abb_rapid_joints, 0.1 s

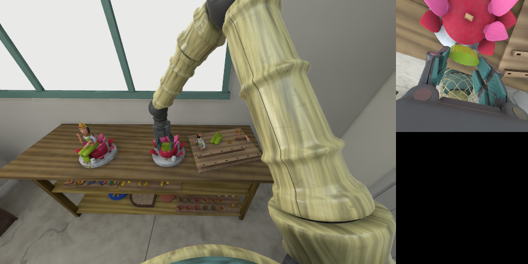R joints 136 1 21 101 -24 -40 50, 739 -46 160, -1 -1 -100, -28 -96 1, 55. Torso joints 642. Base. Head -19 38. Camera 132 -28 703, 75 -26 -61, -32 -95 0
MoveAbsJ [135.9,0.9,20.9,101.0,-24.0,-40.1,49.7], vmax, fine, tool0;
g_MoveTo 55.4;
Set_torso [641.8];
Set_base [0.0,0.0,0.0];
Set_head [-18.8,37.8];

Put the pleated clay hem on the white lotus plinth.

MoveAbsJ [134.2,-2.2,20.2,100.8,-21.6,-37.3,54.5], vmax, fine, tool0;
g_MoveTo 44.9;
